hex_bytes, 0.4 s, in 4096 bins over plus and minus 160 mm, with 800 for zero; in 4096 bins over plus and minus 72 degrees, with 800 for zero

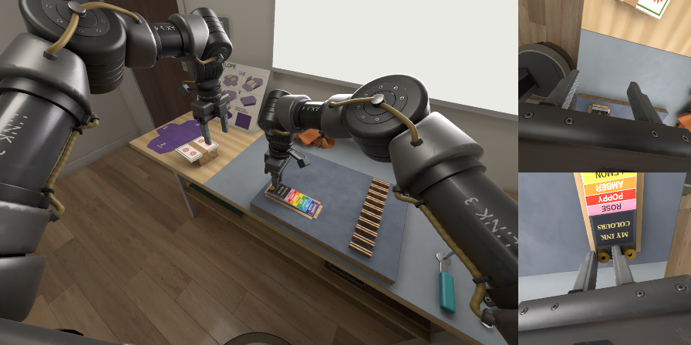R 63 493 473, 0 100 0, -47 0 -88, 23. L -138 353 550, 0 100 0, 55 0 83, 71. Base. Camera 1352, 0 69 72, 100 0 0

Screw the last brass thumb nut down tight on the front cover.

7FF8007FA7FB8012BACA88008008008008008005A0800800800
